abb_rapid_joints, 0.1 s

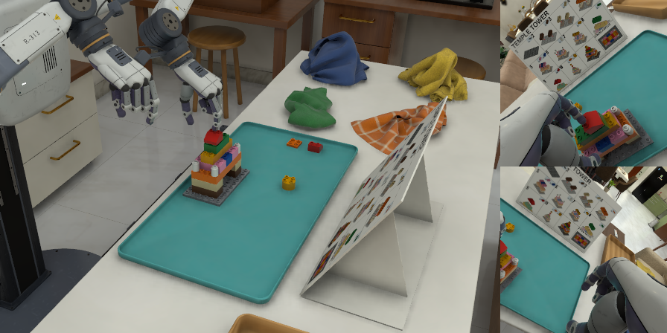R joints 101 45 -74 124 73 -99 77, 478 -139 268, 0 0 -100, 100 -4 0, 30, tips 15 15 124, 15 78 125, 7 43 74, -10 40 66, -21 39 59. L joints 116 30 -112 118 66 -69 91, 519 59 163, 2 0 -100, -100 6 -2, 30, tips 15 -15 124, 15 -78 125, 7 -43 73, -10 -41 63, -22 -40 57. Torso joints 599. Camera 1073 -1005 800, -32 78 -53, 92 39 2
T_ROB_R: MoveAbsJ [100.7,45.5,-73.5,124.4,73.0,-98.9,76.8], vmax, fine, tool0;
T_ROB_R: g_MoveTo 30.5;
T_ROB_R: Set_thumb [15.0,15.2,124.4];
T_ROB_R: Set_index [15.3,77.9,125.3];
T_ROB_R: Set_middle [6.6,43.5,74.3];
T_ROB_R: Set_ring [-9.9,40.4,65.7];
T_ROB_R: Set_little [-21.4,39.4,59.4];
T_ROB_L: MoveAbsJ [115.8,30.3,-111.8,118.2,66.2,-69.3,91.4], vmax, fine, tool0;
T_ROB_L: g_MoveTo 30.1;
T_ROB_L: Set_thumb [15.0,-15.5,123.8];
T_ROB_L: Set_index [15.3,-77.9,125.2];
T_ROB_L: Set_middle [6.5,-43.4,72.7];
T_ROB_L: Set_ring [-9.9,-41.0,62.7];
T_ROB_L: Set_little [-21.8,-40.1,56.6];
Set_torso [598.9];

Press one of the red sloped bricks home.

T_ROB_R: MoveAbsJ [100.7,45.4,-73.6,124.3,72.8,-98.8,76.8], vmax, fine, tool0;
T_ROB_R: g_MoveTo 30.1;
T_ROB_R: Set_index [15.2,77.4,125.3];
T_ROB_R: Set_middle [6.6,43.5,74.4];
T_ROB_R: Set_ring [-10.0,40.4,64.9];
T_ROB_R: Set_little [-20.8,39.5,58.8];
T_ROB_L: MoveAbsJ [114.5,30.1,-112.4,118.5,64.6,-69.1,92.4], vmax, fine, tool0;
T_ROB_L: g_MoveTo 30.2;
T_ROB_L: Set_thumb [15.1,-15.3,123.8];
T_ROB_L: Set_index [15.4,-78.3,125.1];
T_ROB_L: Set_middle [6.5,-43.9,73.7];
T_ROB_L: Set_ring [-9.9,-41.6,63.8];
T_ROB_L: Set_little [-21.5,-39.8,58.4];
